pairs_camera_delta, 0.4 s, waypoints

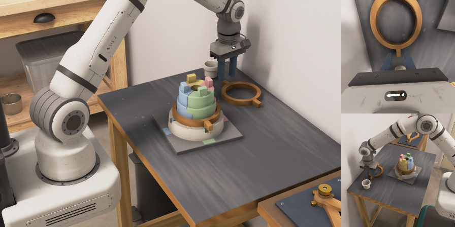R 182 -126 1624, 1 84 55, -82 32 -47, 34. Camera 832, -1 -84 -55

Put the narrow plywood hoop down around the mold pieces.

position x=-1 y=+18 z=+11
